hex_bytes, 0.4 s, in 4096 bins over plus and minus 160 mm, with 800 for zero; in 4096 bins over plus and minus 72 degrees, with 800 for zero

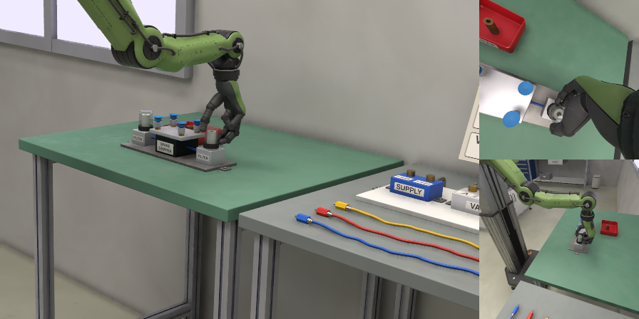R -49 430 1932, -46 83 -32, 69 56 45, 43, tips 13 19 124, 23 75 125, 6 78 126, -10 41 57. Base. Camera 1354, 1 25 97, 100 -4 0

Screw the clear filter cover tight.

7E67FF80E7FEAD6C04B47800800800800800800800800800800800800800800800
